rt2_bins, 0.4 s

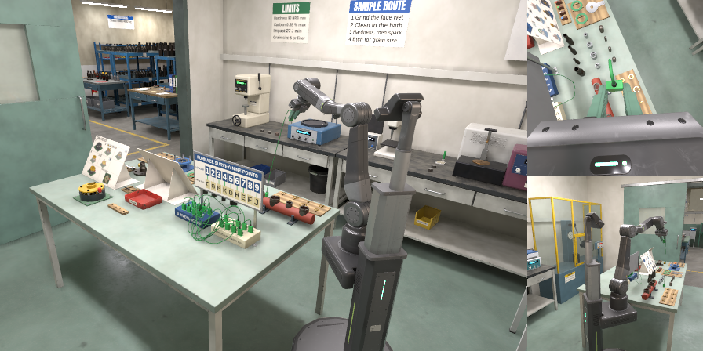R 615 200 562, 51 24 -82, 43 -90 0, 24. Base. Camera -1220 689 948, 92 -17 -36, -17 -99 4

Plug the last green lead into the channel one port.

0 137 132 207 127 128 91 255 128 128 128
